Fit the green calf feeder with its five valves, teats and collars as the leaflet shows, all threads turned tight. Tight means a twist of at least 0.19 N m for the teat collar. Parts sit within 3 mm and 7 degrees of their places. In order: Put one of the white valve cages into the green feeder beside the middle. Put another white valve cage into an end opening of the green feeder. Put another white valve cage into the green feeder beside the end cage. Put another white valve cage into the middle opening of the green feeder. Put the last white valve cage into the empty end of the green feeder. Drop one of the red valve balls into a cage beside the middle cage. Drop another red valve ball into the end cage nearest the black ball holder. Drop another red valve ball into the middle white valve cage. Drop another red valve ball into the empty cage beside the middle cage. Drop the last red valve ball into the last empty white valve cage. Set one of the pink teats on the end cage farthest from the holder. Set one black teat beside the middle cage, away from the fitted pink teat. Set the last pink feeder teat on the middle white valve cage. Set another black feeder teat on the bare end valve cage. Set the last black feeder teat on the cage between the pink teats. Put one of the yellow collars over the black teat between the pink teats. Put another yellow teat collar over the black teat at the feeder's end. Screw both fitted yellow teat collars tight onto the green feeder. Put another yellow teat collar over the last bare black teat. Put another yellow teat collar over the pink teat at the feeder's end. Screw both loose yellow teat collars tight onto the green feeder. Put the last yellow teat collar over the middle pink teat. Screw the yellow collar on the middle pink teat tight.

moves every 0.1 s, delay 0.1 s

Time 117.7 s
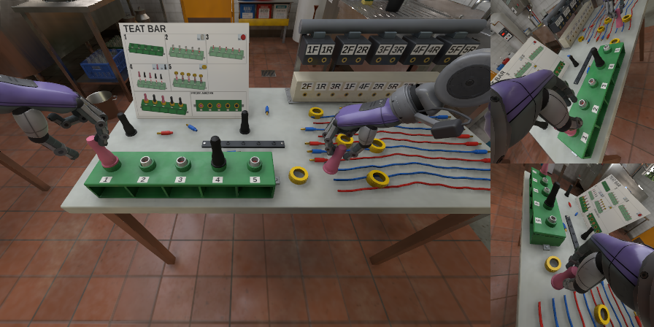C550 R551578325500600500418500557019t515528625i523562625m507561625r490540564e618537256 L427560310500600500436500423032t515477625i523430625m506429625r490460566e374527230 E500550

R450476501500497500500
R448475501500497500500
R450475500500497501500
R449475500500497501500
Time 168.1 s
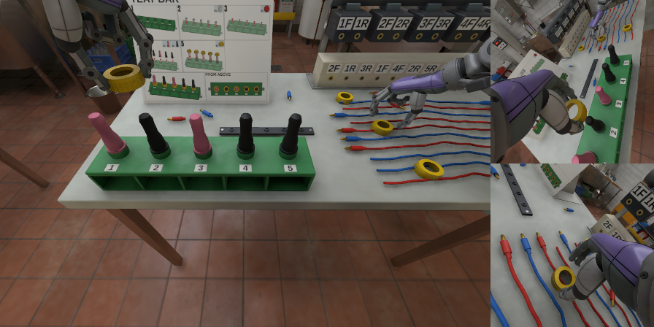C550 R598582358500600500439500579059t515510624i524583625m506584625r490541566e611537268 L455532318500600501429500429044t515484624i524426625m506424625r490457556e388526265 E500550

R500514500
R500507500
hold
hold
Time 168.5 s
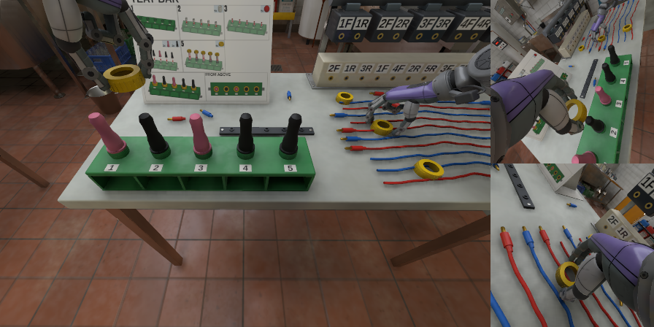C550 R598587358500600500439500579059t515510624i524583625m506584625r490541566e610540267 L455532318500600501429500429044t515484624i524426625m506424625r490457556e388526265 E500550

Rt500504500i500497500m500497500
Rt500507500i500495500m500495500
Ri500495500m500495500
Rt500505500i500495500m500495500
Rt500504500i500495500m500495500
Rt500499500i501500500m500498500 Lt499485497m501508498
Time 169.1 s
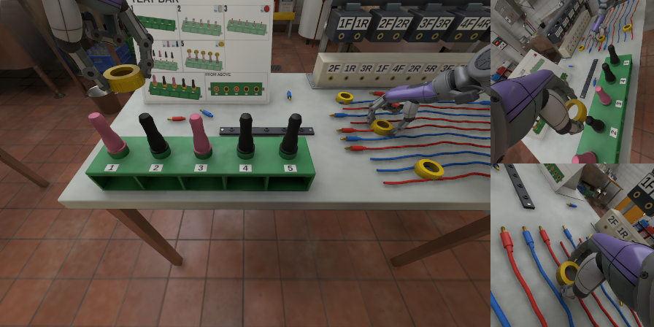C550 R598587358500600500439500579047t515515624i524578625m506578626r490541566e610540267 L455532318500600501429500429044t515484624i524426625m506424625r490457556e388526265 E500550

Rt500505500i500499500
Rt501511499i499496500m500496499r500500497
Rt501516498i499493499m500494498
R499499500t501514498m500493498r500500497
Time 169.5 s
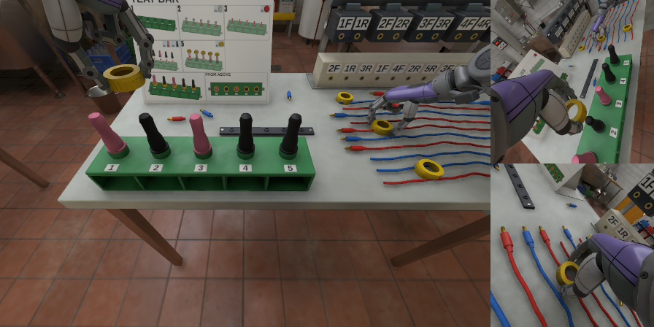C550 R598587358500600500439500579046t515517624i524577626m506577626r490541564e610540267 L455532318500600501429500429044t514484624i524426625m507424625r490457556e388526265 E500550

R496489498500497500500t500515498i499491499m500491498r500500497
R491478496500493500500m500492498 Lt502485498
R480470490500489500500r500500497
R468468484500487500500r500501497
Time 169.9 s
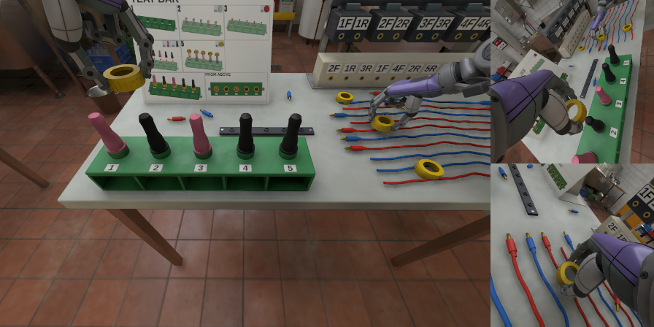C550 R595581357500600500434500576045t515517625i524576626m506577625r490541561e611538267 L455532318500600500429500429044t514484624i524426625m507424625r490457556e388526265 E500550

R461468479500486500500
R459470478500486500500t501516497r500501498
R457472478500485500500
R457475479500486500500r500501498e500491502
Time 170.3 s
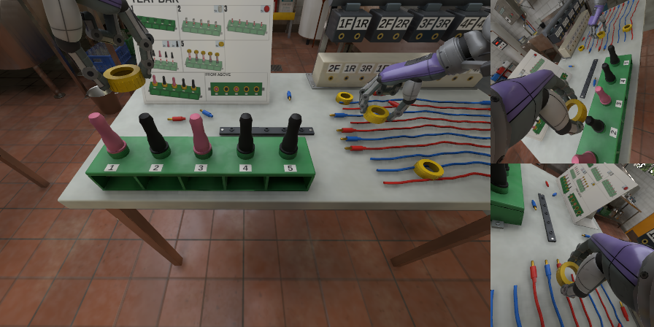C550 R580569348501600501421500561044t515517625i524576626m506577625r490542557e613535265 L455532318500600500429500429044t514484624i524426625m507424625r490457556e388526265 E500550

R456474478499486501500e498489505
R457475477499486501500
R456474477499485501500
R456475478500486500500
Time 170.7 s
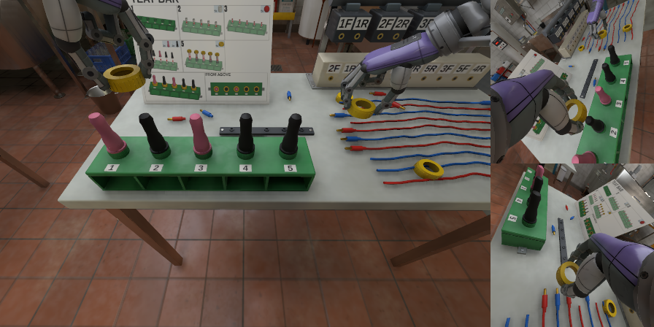C550 R562558339500600501410500544044t515517624i524576626m506577625r490543556e612532266 L455532318500600500429500429044t514484624i524426625m507424625r490457556e388526265 E500550

R456475479500486500500
R456474478500486501500
R456475477499485501500
R456477477499485500500e484489518
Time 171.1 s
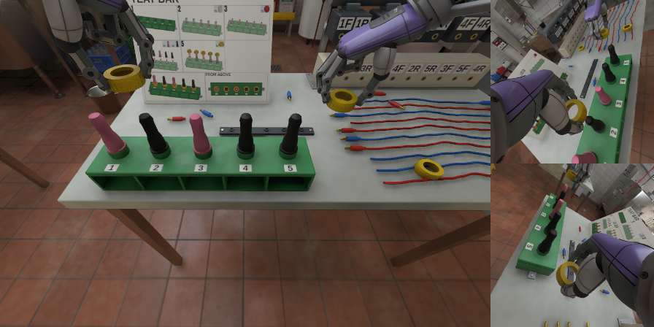C550 R544548330500600501403500525044t515517624i524576626m506577625r490543556e608529271 L455532318500600500429500429044t514484624i524426625m507424625r490457556e388526265 E500550

R456480478500486500500e483488518 Lt502485498m499509498
R456484478500487501500
R466496483499489501500
R476505488500492500500
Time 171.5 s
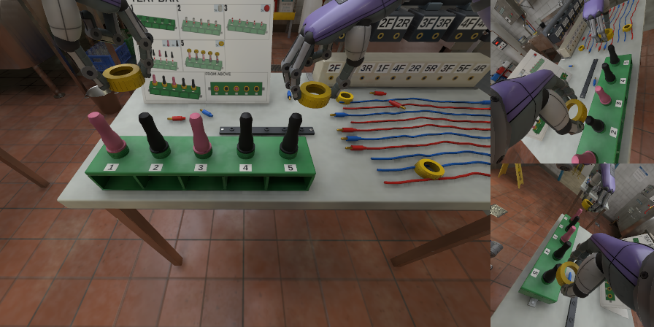C550 R526540320500600501400500506044t515517624i524576626m506577625r490543556e601525279 L455532318500600500429500429044t515484624i524426625m506424625r490457556e388526265 E500550

R489507494500496500500
hold
hold
hold
R501508500499493501500 L501512499500493500500
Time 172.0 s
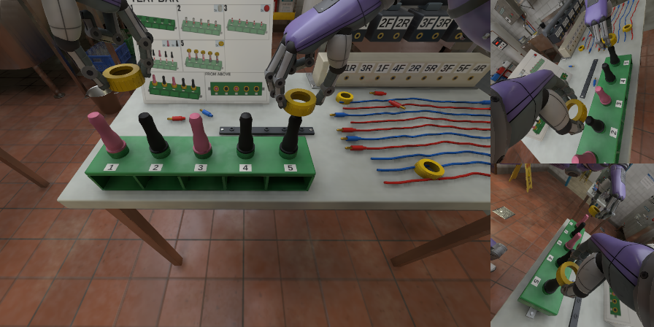C550 R522542318500600500400500500044t515517624i524576626m506577625r490543556e598526281 L455532318500600501429500429044t515484624i524426625m506424625r490457556e388525265 E500550

R502517500499486500500 L501524499500486500500
R502525500499480500500 L501535499499481500500
R501527500500478500500 L500538500500479500500
R500529500500477500500 L500540499500477500500
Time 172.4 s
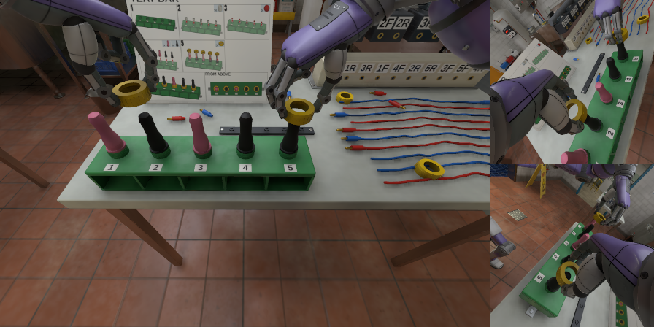C550 R523548318500600500401500483044t515517624i524576626m506577625r490543556e597530283 L455540318500600500442500418044t516484624i524426625m506424625r490457556e386528263 E500550

R500529500500477500500e487512508 L500539499500477500500
R500526500500479500500t502515498i500493499e488509507 L500537500500479500500
R500521500500482500500 L500533500500481500500
R500518500500485499500 L501528500500484500500
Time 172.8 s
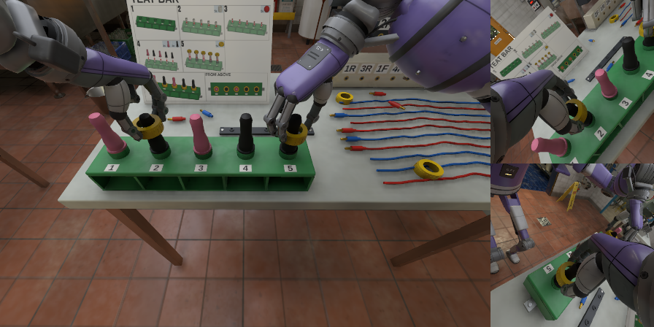C550 R523559318499600499412499453044t515517624i524576626m506577625r490543556e592535285 L455557318500600500470500405044t516484624i524426625m506424625r490457556e385533260 E500550

R500514500500485499500 L501521500501484500500
R499509500500473500500 L500513500500471500500
R499504500500459500500e472486517 L500505500500456500500e524500533
R499500500500450500500e469468519 L501500500500447500500e531485541
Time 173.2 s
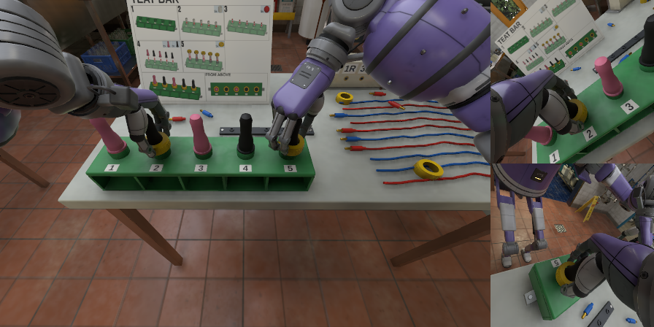C550 R523566318500600499427499431045t516517625i524576626m506577625r490543556e586538289 L455566318500600500499500400044t516484624i524426625m506424625r490457556e388537264 E500550

R500499500501450500500e470459515 L500499500500446500500e532468539
R500499500501453500500e471461511 L500498500500448501500e533450533
R500499500501456500500e473464507 L499498500500451501500e532442526
R500501500500468500500e479472504 L499498500500449501500e536444519
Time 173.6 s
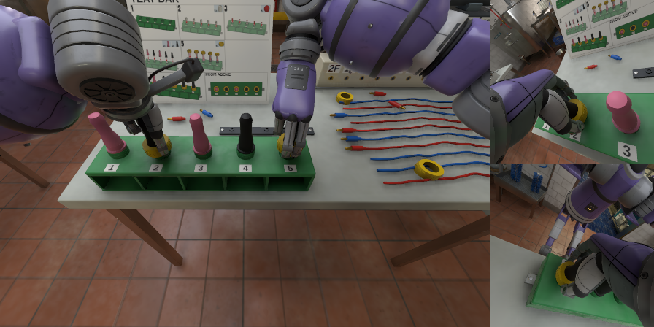C550 R523566318500600500488500401045t516517625i524576626m506577625r490543556e574524295 L456566318501600500566499425044t516483624i524426625m506424625r490457556e400526279 E500550

R500503500500484500500 L499499499500447500500e535455515
R500504500e497493500 L500501499500460501500t499485498e526472510
R500504500e499494499 L500503500500481501500e513486504
Re499496500 L500504500
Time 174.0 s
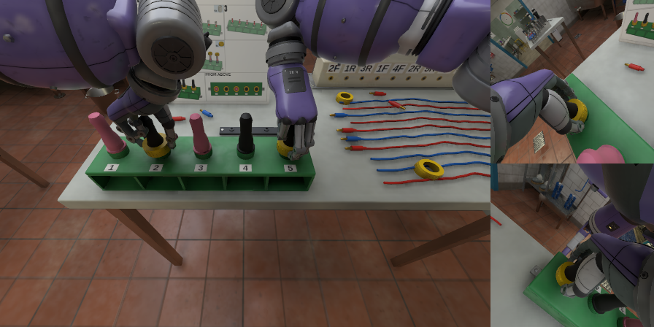C550 R523566318500600500517500402044t515517625i524576626m506576625r490543556e569516296 L455566318500600500599500483044t516483624i524426625m506424625r490457556e413508285 E500550

L500504499e503495500
Le501495499
hold
hold
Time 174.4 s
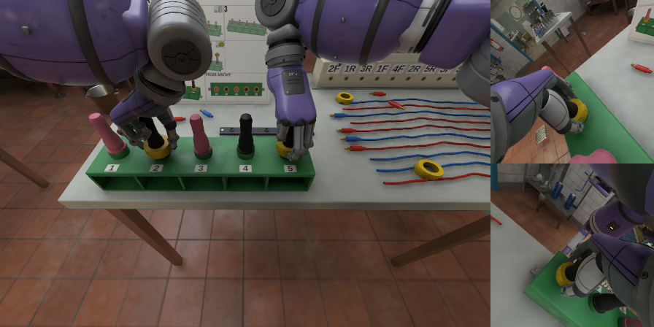C550 R522567318500600500517500401044t516517625i525575626m506576625r490543556e569516296 L455567318499600500599501487044t516483624i524426625m506424625r490457556e415505285 E500550

R500501500500523500500e511491495 L501502499500523499500e491488490
R500501500500546500500t502522495i498490498m499490498 L500502499499546499500t500479495i499510498m500512496
R501501500500557500500t502524495i498489498m499489498 L500501498499558500500t500477495i499511498
R500501500500559500500t502525494i498488498m500488498e545502480 L500501499500560500500
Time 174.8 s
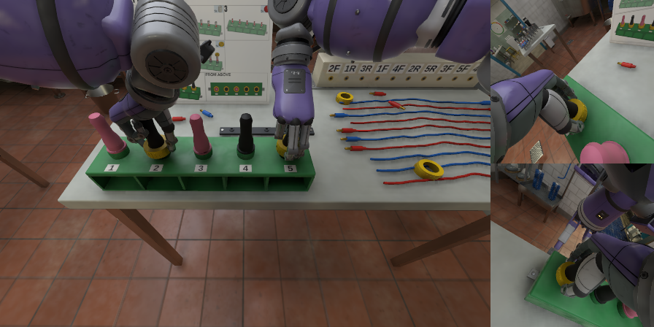C550 R523567318501600500487500401044t515517625i525575625m506576625r490543556e573513294 L455567318500600500591500459043t515483624i524426625m506424625r490457556e411502282 E500550

R500501500500559500500t502525494 L501501499500560500500m500513497
R500501500500559501500m500488497e547495470 L501501499500560500500t500477495
R501501501500559501500 L500502499500560500500
R501501501501558501500e537486466 L499502498500559500500
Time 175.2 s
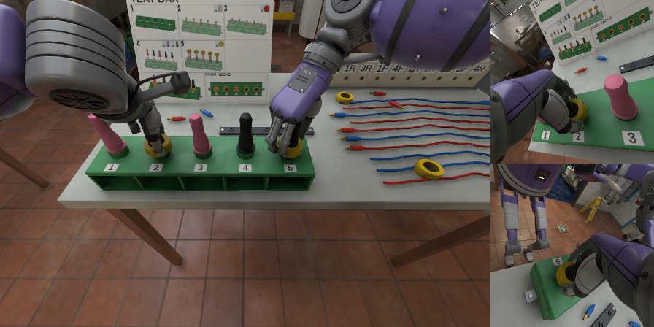C550 R522567318501600499418500442043t515518624i524575626m506576626r490543556e592513285 L455567318500600499531500405043t516482624i525426625m507423625r490457556e393507268 E500550

R501501501501556500500 L499502499500556500500
R501501501501552500500 L499502499500552500500
R501501501500547500500e510474478 L499502500500547499500
R501501501500542500500 L499502500500543499500
